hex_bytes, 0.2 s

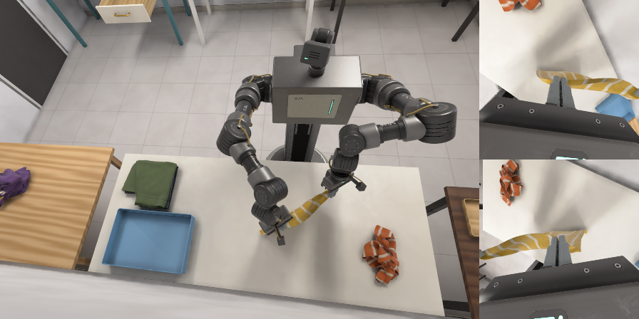R 38 1055 205, 27 96 -5, -84 21 -51, 2. L 237 1054 328, -7 96 -27, -84 -20 -51, 2. Base. Camera 2270, -11 90 43, 99 12 0

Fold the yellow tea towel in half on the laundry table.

9257E8751829803776FFF88A84A73080E82E766FFF800800800
